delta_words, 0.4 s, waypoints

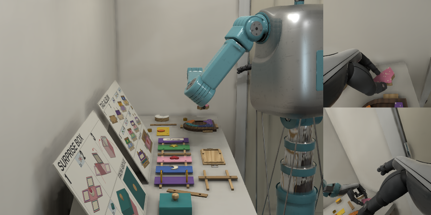R 393 324 1967, -89 35 -29, -38 -24 89, 96, tips 15 -12 123, 21 106 124, 4 106 125. L 185 469 1973, 36 92 18, 39 3 -92, 12, tips 15 -28 124, 15 -66 125, 6 -44 63. Base. Camera 552, 0 24 97, 100 2 0

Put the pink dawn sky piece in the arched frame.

R right 0 L left 14 down 11 near 27 cw 17 tipright 1 close 12t501487497i502512497m500500500 B500500500
